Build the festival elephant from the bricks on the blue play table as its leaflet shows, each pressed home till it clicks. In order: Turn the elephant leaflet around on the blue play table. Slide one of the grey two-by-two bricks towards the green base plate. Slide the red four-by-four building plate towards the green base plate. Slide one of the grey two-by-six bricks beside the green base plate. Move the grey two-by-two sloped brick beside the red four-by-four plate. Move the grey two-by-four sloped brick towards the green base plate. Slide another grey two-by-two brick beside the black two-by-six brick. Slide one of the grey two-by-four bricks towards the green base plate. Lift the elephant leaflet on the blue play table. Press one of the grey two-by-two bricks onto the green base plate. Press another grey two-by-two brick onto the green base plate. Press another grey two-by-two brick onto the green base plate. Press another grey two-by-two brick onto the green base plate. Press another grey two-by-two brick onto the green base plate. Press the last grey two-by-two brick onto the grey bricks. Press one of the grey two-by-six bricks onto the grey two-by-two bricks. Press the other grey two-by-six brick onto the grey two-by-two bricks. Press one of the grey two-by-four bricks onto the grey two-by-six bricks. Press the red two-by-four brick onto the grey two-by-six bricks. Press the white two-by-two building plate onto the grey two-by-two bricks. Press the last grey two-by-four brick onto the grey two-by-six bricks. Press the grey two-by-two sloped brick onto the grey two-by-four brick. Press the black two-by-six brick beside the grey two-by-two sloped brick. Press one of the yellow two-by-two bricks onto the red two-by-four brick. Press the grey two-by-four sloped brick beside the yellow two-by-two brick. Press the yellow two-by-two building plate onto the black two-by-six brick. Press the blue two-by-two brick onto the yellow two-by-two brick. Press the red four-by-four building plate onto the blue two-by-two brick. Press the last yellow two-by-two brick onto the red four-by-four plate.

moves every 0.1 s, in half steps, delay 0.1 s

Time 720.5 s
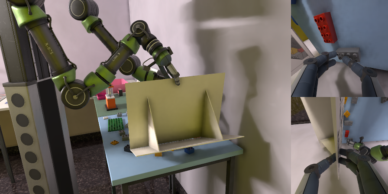C515 R527539450547587515469500595000t500489644i512506646m488503644e429542437 L575613490536582455517541589014t500516645i512485646m488485646e475527522

L429500521
L414500526t500502501
L402500529
L398500528500500500500
L394502523t500502501
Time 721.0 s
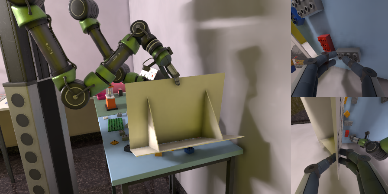C515 R527539450547587515469500595000t500489644i512506646m488503644e429542437 L561613494536582456517541590014t500516645i512485646m488485646e458538527

L393502517
L392502513
L391502507t500503501
L392502503
L390502497
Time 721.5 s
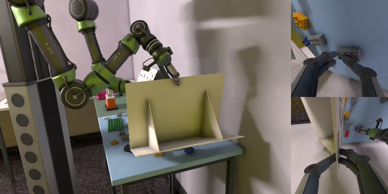C515 R527539450547587515469500595000t500489644i512506646m488503644e429542437 L539613498536582456517541590014t500516645i512485646m488485646e435545533

L391502493
L391502489
L392502486t500503501
L393502482
L394502478
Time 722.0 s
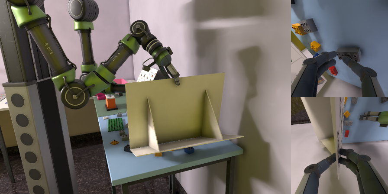C515 R527539450547587515469500595000t500489644i512506646m488503644e429542437 L517612497536582456517541590015t500516645i512485646m488485646e416546540

L402502476
L413502477
L432502481
L450502487
L471502492
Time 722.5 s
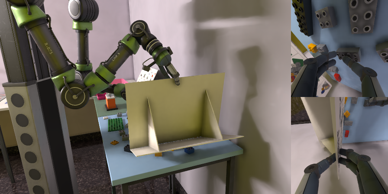C515 R527539450547587515469500595000t500489644i512506646m488503644e429542437 L498612492536582456517541590015t500517646i512485646m488485646e404545549

hold
hold
hold
L496494499
L494484499
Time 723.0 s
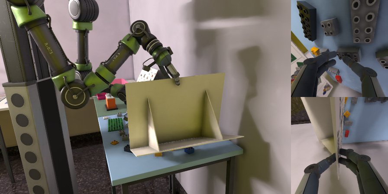C515 R527539450547587515469500595000t500489644i512506646m488503644e430542437 L495612491536582456517541590015t500517646i512485646m488485646e403544550

L496472499
L498460500t500500499
L502442510500496498500t500498499
L507422523501494496500
L518396541503490493500
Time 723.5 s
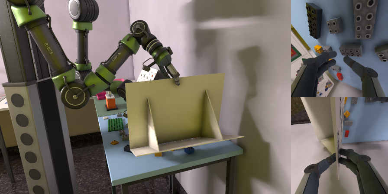C515 R527539450547587515469500595000t500489644i512506646m488503644e429542437 L494606491536582456517541590016t500518646i512485646m488485646e402544551

R496496501500498500500 L527376555504488493500
R496494507496492501500 L539366569506484492500
R493490516495482503500 L547366577508484492500
R491486533492468508500 L552374589511484493500
R488482552488456511500 L554382598513484495500
